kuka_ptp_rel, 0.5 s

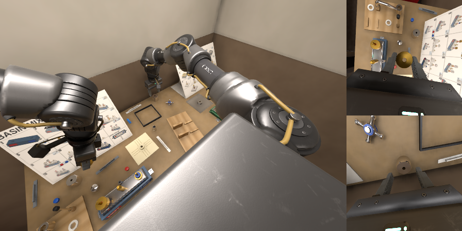R joints 92 23 -126 48 -56 20 123, 695 -366 74, 14 0 -99, 0 100 0, 61. L joints 125 -10 -120 118 -69 25 109, 400 106 229, 6 44 -90, 99 -11 1, 40. Torso joints 755. Base. Camera 107 -49 643, 47 -40 -79, -65 -76 0

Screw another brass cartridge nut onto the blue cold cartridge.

R: PTP_REL {A1 0.04, A2 0.09, A3 0.03, A4 0.10, A5 0.00, A6 -0.02, A7 -0.01}
L: PTP_REL {A1 -10.70, A2 -4.93, A3 9.63, A4 -7.20, A5 0.53, A6 9.32, A7 44.13}
L: GRIP(30.0)
